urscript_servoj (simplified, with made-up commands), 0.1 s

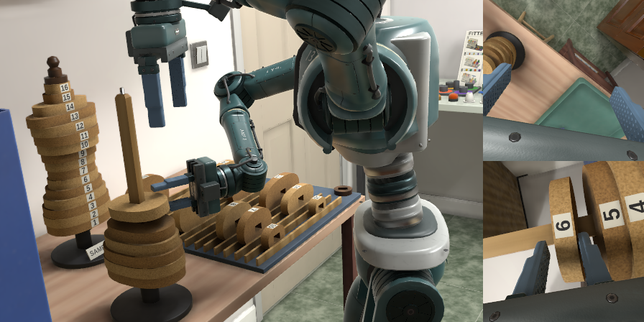R joints 75 18 -120 117 -37 -73 23, 433 82 233, 80 60 0, 0 0 -100, 33. L joints -2 121 32 114 -50 101 -143, 316 327 468, 0 0 -100, 0 100 0, 110. Torso joints 488. Base. Camera 64 1143 654, 18 -94 -31, -98 -16 -8
right: servoj([1.3103, 0.3126, -2.0871, 2.0381, -0.6457, -1.2779, 0.4053])
right: rq_move(179)
left: servoj([-0.0372, 2.1037, 0.5558, 1.9846, -0.8688, 1.7546, -2.4952])
left: rq_move(0)
set_torso([0.488])
set_base([0.000, 0.000, 0.0000])

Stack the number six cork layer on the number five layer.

right: servoj([1.3001, 0.3300, -2.0977, 2.0770, -0.6642, -1.3038, 0.3907])
left: servoj([-0.0361, 2.1033, 0.5560, 1.9856, -0.8685, 1.7550, -2.4943])
set_base([0.000, 0.000, -0.0002])
